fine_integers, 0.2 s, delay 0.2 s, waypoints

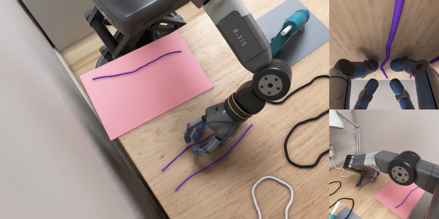R 140 538 900, 66 -1 -75, 54 70 47, 26, tips 0 -19 122, 20 0 123, 0 20 123, -21 0 123. Camera 271 598 1515, -18 -26 -95, -82 57 0
13983,53802,90007,9559,22621,3495,2635,0,-1944,12234,2014,0,12286,0,2031,12338,-2056,0,12334

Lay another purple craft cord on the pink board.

13993,53831,89639,9552,22622,3468,2225,0,-1644,12334,1614,0,12286,0,1431,12338,-1555,0,12334
